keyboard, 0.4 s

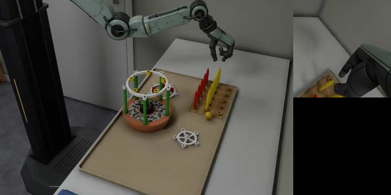R 336 729 1259, -1 100 -1, 100 1 -5, 8, tips 20 37 149, 21 75 150, 8 52 90, -13 48 79. Base. Camera 907, 0 60 80, 100 0 0

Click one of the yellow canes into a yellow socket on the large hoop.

> d8 f22 w4 q1
